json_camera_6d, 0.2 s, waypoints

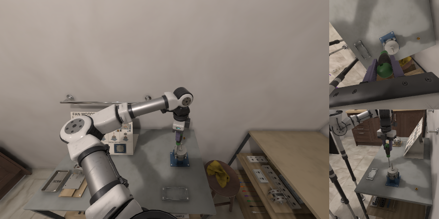R 71 133 564, 0 81 58, 26 -56 79, 33. Base. Camera 713, 0 -81 -58
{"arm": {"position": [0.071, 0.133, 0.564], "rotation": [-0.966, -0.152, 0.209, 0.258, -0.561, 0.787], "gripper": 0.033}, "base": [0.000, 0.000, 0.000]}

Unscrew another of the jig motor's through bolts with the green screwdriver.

{"arm": {"position": [0.071, 0.133, 0.563], "rotation": [-0.695, -0.421, 0.583, 0.719, -0.402, 0.567], "gripper": 0.024}, "base": [0.000, 0.000, 0.000]}
